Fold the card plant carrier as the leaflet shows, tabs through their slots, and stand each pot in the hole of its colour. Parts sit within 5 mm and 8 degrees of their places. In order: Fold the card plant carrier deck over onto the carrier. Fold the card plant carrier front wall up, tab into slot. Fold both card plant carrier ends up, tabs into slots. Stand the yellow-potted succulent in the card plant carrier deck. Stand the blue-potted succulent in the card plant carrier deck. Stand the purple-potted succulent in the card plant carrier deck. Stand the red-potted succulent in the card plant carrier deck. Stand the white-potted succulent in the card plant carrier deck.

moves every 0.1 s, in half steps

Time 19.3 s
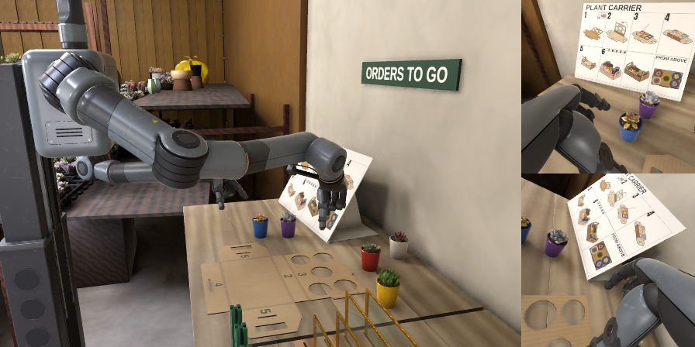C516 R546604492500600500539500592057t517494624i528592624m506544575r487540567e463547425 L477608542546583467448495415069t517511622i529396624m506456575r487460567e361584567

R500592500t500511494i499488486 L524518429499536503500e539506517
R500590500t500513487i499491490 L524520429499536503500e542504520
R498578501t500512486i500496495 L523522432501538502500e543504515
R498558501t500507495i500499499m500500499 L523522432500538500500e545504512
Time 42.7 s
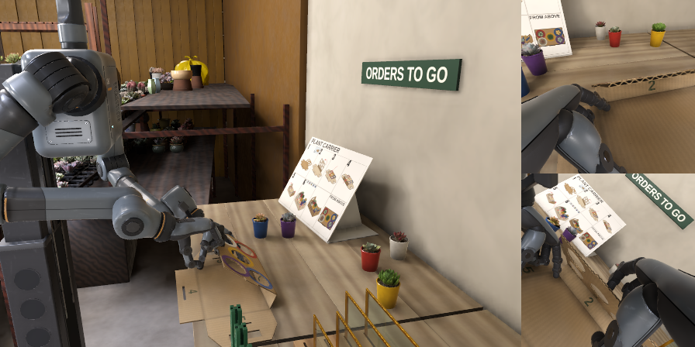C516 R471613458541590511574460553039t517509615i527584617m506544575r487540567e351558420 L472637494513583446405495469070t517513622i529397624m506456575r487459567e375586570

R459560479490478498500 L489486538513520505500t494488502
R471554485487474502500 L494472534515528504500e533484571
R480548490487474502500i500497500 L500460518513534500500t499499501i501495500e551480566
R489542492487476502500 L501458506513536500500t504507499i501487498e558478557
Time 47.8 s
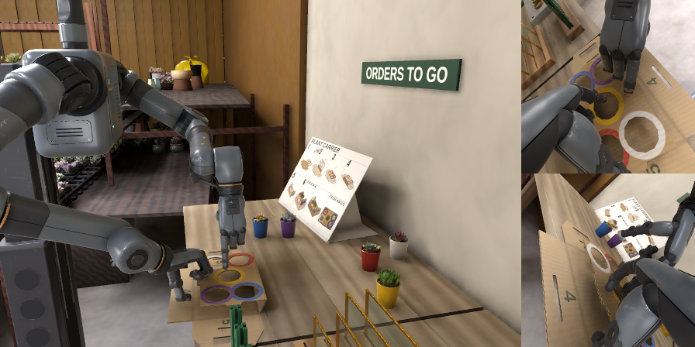C516 R462631453536593510549472583039t517509615i527584617m506544575r487540567e372544390 L477617480491592538479461590068t518503624i530382618m506456575r487459567e444550566

L514534493496518500500
L513546494497514499500i500498499
R497500499502500499500 L505548497499506498500
R481492493514498496500 L500544500
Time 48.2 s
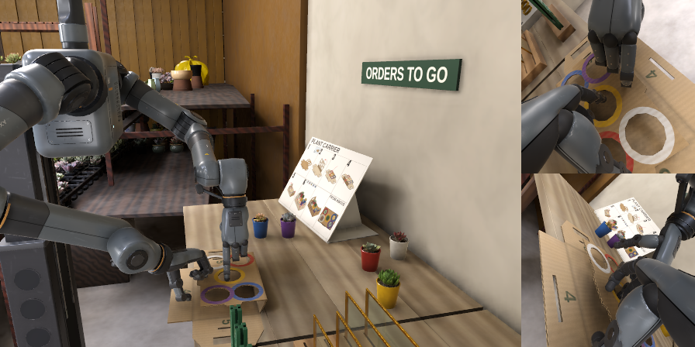C516 R462631453537592511549471582039t517509615i527584617m506544575r487540567e372543390 L479626479495593537488463592068t518503624i531381617m506456575r487459567e443552563

R465484486526498494500 L500538500
R462488485532498492500 L499522498500500500500
R466496489533496491500e569456468
R470502497533496491500e562484482
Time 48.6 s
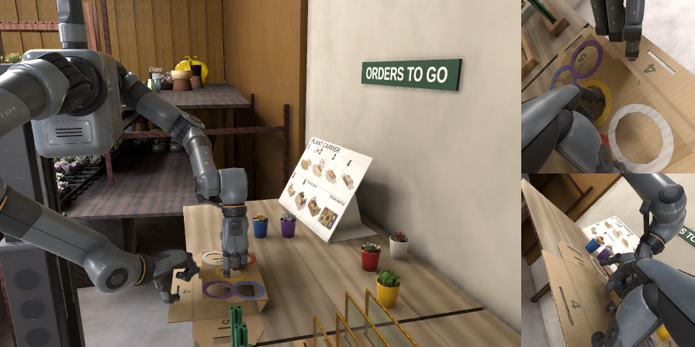C516 R455628452541586531545451575038t517509615i527583617m506544575r487540567e384531382 L479631479495593537488463592070t517504624i531380617m506456575r487459567e442554561

R471506500534496493500 Li500498499
R471508505534496493500i500501500 Lt500501500i500497498
R471510505533496491500 Li500499500
R471510505533496491500 Li500501500
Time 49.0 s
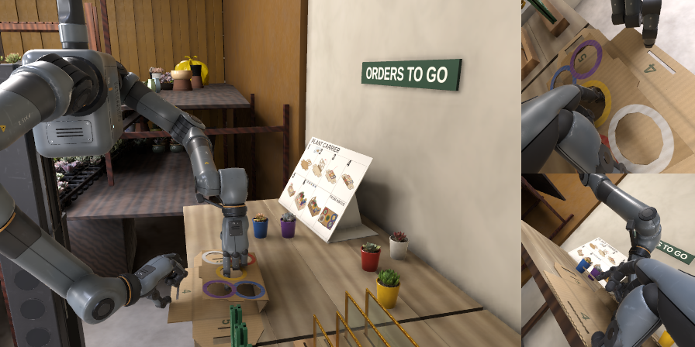C516 R449630453545573552540432561039t517509615i527584617m506544575r487540567e389535382 L479631479495593537488463592072t517506623i531379616m506456575r487459567e442554561

R473512504532496492500 Lt501499500
R482522504520498495500 L501502502
R494528507508500498500 Lt501497501i500501501
R510518526 Lt501494501
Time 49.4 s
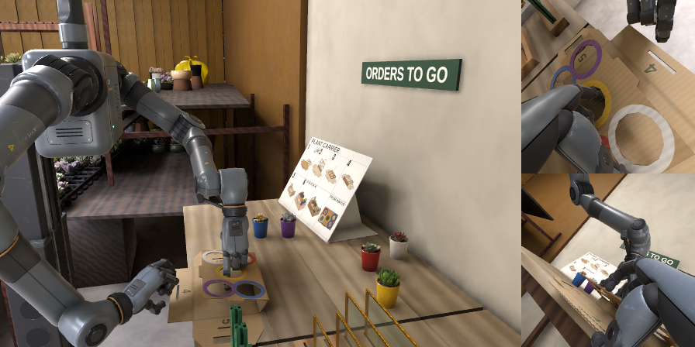C516 R445634454547562564536421550039t517509615i527584617m506544575r487540567e390545386 L479631479495593537488463592072t517506623i531380616m506456575r487459567e442554561

R519506544 L498500501t501492502i500500501
R521500545 L491500500500500500500t501492502
R517500536 L483500497503500501500t501492502
R510498522 L479500497504500500500t501497501
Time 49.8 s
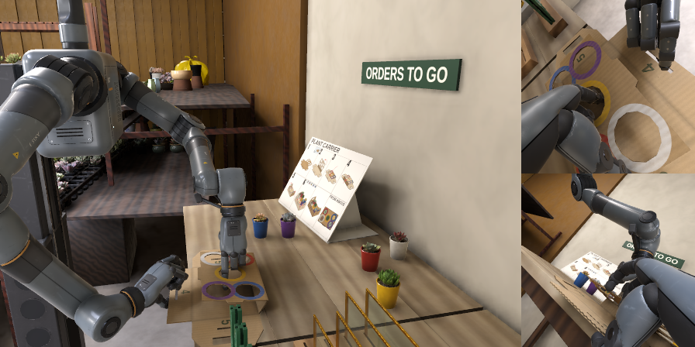C516 R449635462547562563536421550039t517508616i527584617m506544575r487540567e390549388 L478631479495593537488462592067t517502625i530381617m506456575r487459567e442554561

L476500496504500500500t500502499i500497498
L476498496504500500500t500508498i501494497
L477498498t500511496
L477500498503500501500t500504498i500495496
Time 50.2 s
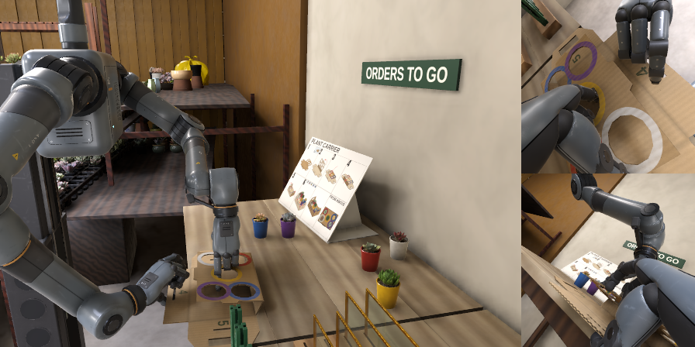C516 R449635464547562563536421550040t518508616i527584617m506544575r487540567e390549388 L473630478495591540488459591073t517507623i531379616m506456575r487459567e442554561

L477500498504500500500t500497500i500497498
R503500501502498499500 L482500495503502501500t501495502
Lt501496502i500501501
Li500504503
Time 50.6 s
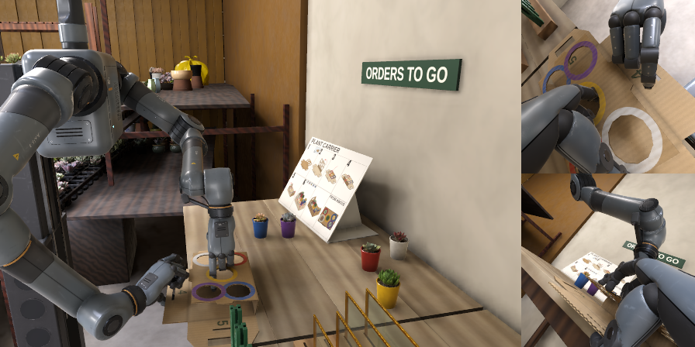C516 R449635464546561564536421550040t518508616i527584617m506544575r487540567e390550388 L470630478495591542487458590071t518505624i531380616m506456575r487459567e441554561

Rt498501500 Li499506503
R503498501 Lt500499500i500503502
Li500498499
Rt498501500 Li501494497
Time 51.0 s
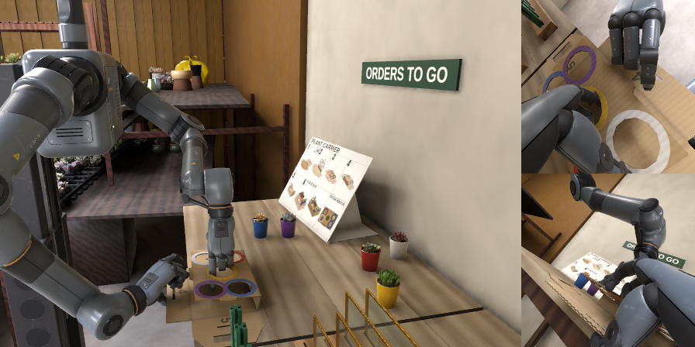C516 R449635464546561564536421550040t517508616i527584617m506544575r487540567e390550388 L470630478495591542488458590066t518503624i530386620m506456575r487459567e441555561

Li501494497
Li501494497
Li501495497
Rt499502499 Li501495497
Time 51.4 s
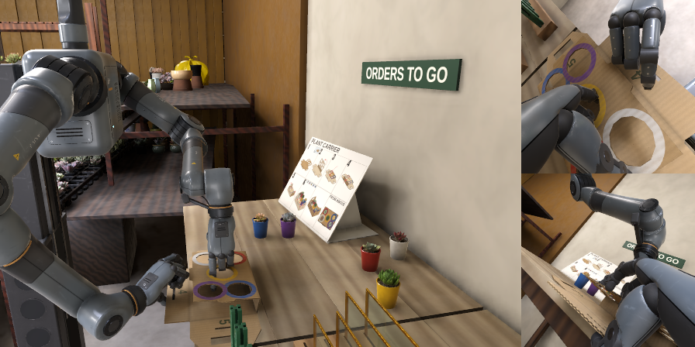C516 R449635464546561564536421550039t517508616i527584617m506544575r487540567e390550388 L470630478495591542488458590069t518503624i531380617m506456575r487459567e441555561

Li501495497
L493500499
L488502499
L485504496
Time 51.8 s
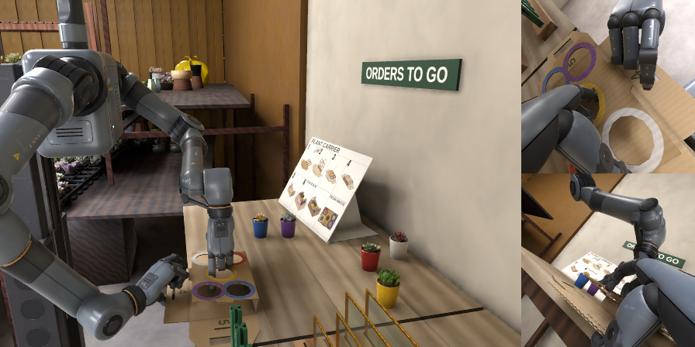C516 R449635464546561564536421550039t517509615i527584617m506544575r487540567e390550388 L470630478495591542487458590070t518503624i531378615m506456575r487459567e441555561

L485504496e502498499
Rt499500500 L485504496
L489508496504502503500i500498499
L491514495505502502500
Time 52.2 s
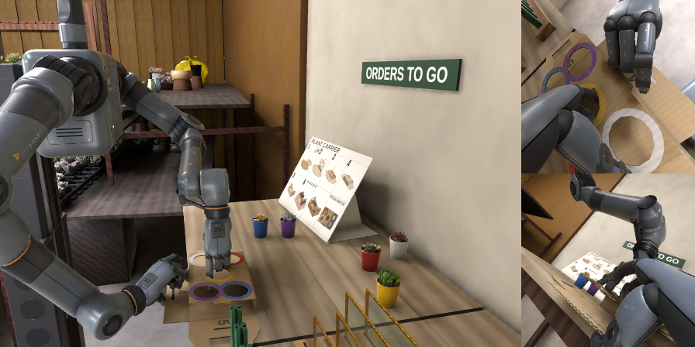C516 R449635464546562564536421550039t517508615i527584617m506544575r487540567e390549388 L468630478495590542487457590070t518503624i531378615m506456575r487459567e441554561

L491520495508502503500
L492524497i500499499
R506500499500500500500
Rt499501501 Li500499499
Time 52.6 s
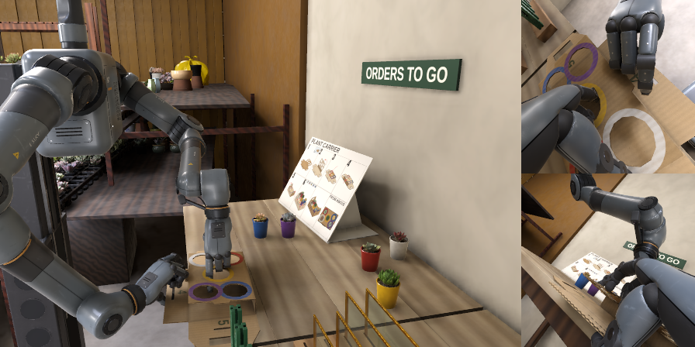C516 R448635464546562564536421550039t517508615i527584617m506544575r487540566e390549388 L468630477494591540487459590069t518503624i531379616m506456575r487459567e441555561

Li500501500
Lt500500499i500501501
R506500489t499498505i500504506 L492522497516504501500t500502499i500502501
R501500464498498501500t499497507i500502506 L492520497519504502500t499503499i499504503
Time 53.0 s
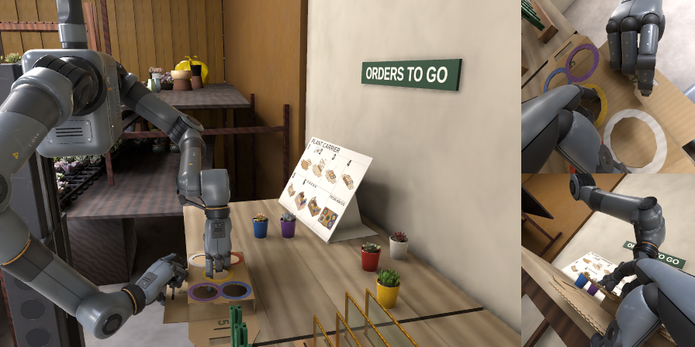C516 R449634463547562563536421550042t517506618i527586619m506544575r487540566e390549388 L468630477495592540487460591069t518504623i530381617m506456575r487459567e441555561

R495502443496496502500t499499506i500503505 L491520500520502504500t500501500i500501501
R492502435497496504500t500502503 Lt500499500i500502501
R494502445497498504500 Li500501500
R505500469t501500499 L494520507t500498501i500501501
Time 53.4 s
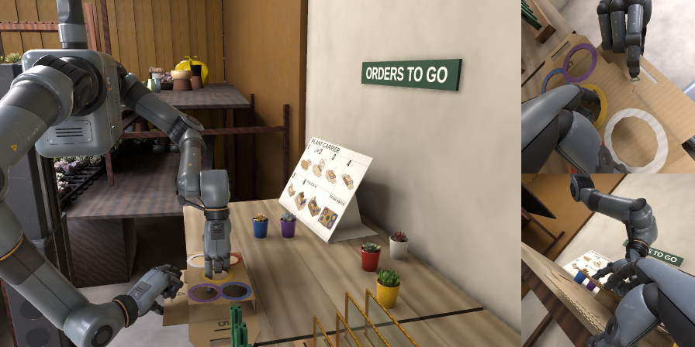C516 R447635452544564563537423553044t516506624i527589624m506544575r487540567e391544385 L468630476494591542487458590069t518504623i530381617m506456575r487459567e441555559

R512494492t500498499 Li501495497
R509484500 Li501494496
R502478499t500498500 L494520507i501494496
R503476496
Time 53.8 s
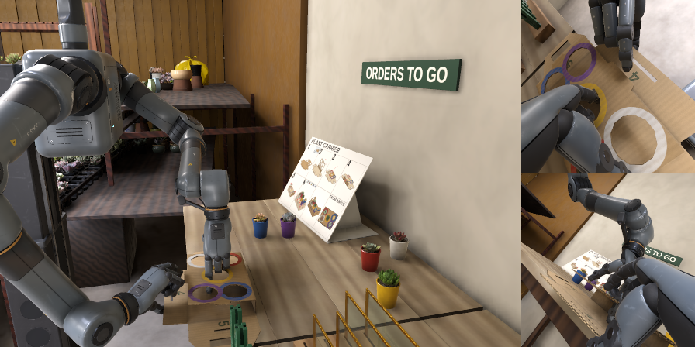C516 R448632451544564563537424553048t517502623i527589624m506544575r487540567e391542384 L468630476494590542488457590069t518503624i531379616m506456575r487459567e441554559

R503474496t500501500 Li501494496
R506470499t500503500e506472488 L495520504514502502500
R513468500e512470488
R518470500t499505499
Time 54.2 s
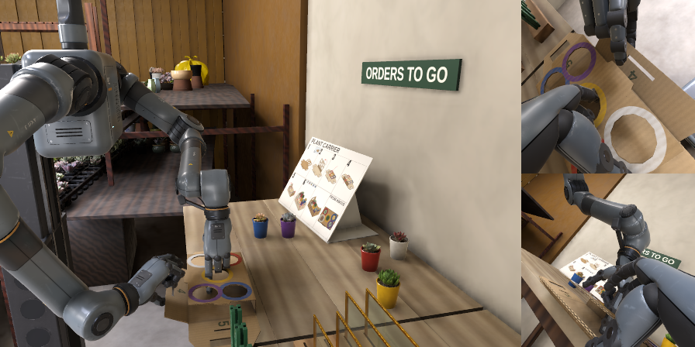C516 R449626451544564563537423553050t518500623i527589624m506544575r487540567e393536382 L468630476494590543488457589070t518503624i531378615m506456575r487459567e442554559

R521474501
R522478501t499506499
R524484500
R522490501
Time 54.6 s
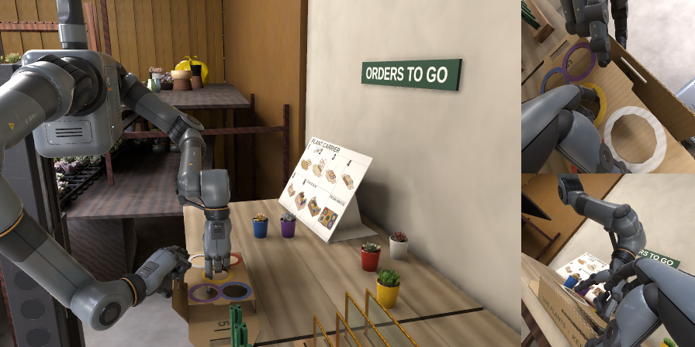C516 R453622452544564563537423553049t518501622i527589624m506544575r487540567e394533381 L468630476494590543488457589070t518503624i531378615m506456575r487459567e442554559

R518494500t498506500
R515496499t497506500
R513498500
Rt497507499 Li501495496
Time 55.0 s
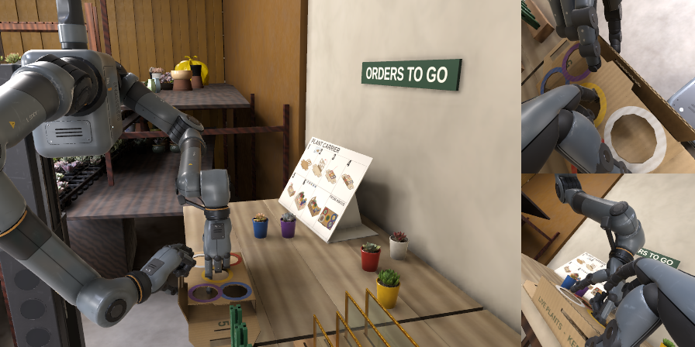C516 R455621452544564563537424553047t518503623i527589624m506544575r487540567e395533381 L468630476494590543488457589070t518503624i531378615m506456575r487459567e442554559

Rt497506499
Rt497506499
hold
Rt497504499
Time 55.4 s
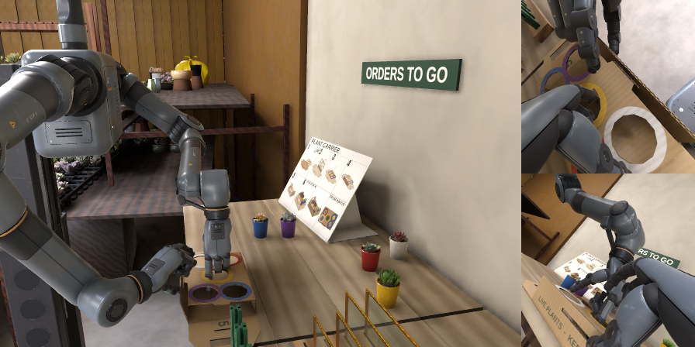C516 R456621452544565563537424553046t517504622i527589624m506544575r487540567e395533381 L468630476494590543488457589070t518503624i531378616m506456575r487459567e442554559

hold
R505500497
R507500492500496500500t497503500 L494522505512502501500
R508500485500492500500 L494524505509502500500
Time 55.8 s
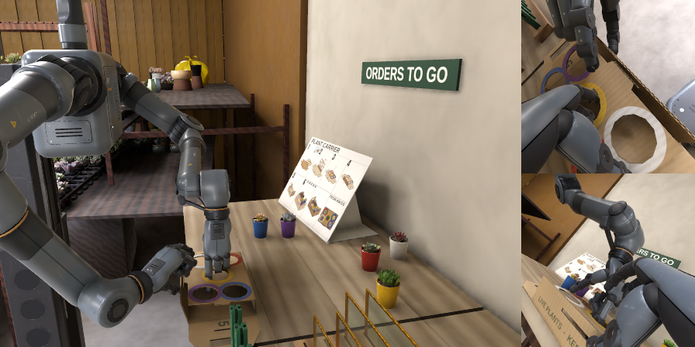C516 R456620452543564564536423553046t518504622i527589624m506544575r487540567e396533381 L468630476494590542488457590070t518503624i531378616m506456575r487459567e442554559

R507502488499492498500t496503500 L494524507507502501500
L494524507505502502500
Rt495502500 L494524507504502500500
L494524507
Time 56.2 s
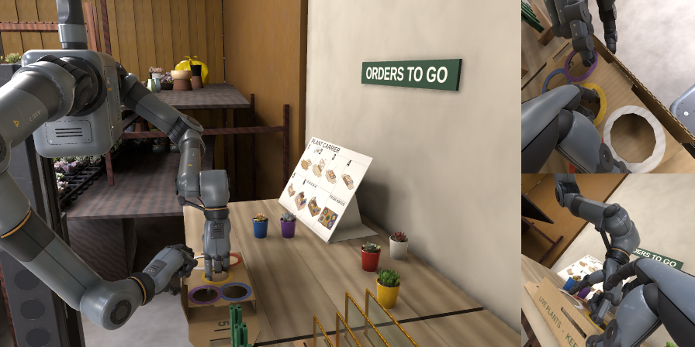C516 R456620451541564565535423554045t518505623i527589624m506544575r487540567e397533380 L468631477495592538487462591070t518503624i531378615m506456575r487459567e441555562

Rt494501500 L494524507507502501500t500500499
L494524507504502500500t500502498
Rt494500500 L494524507504500500500t500503498
R506504495t494501499 L494524507505500502500t500502499
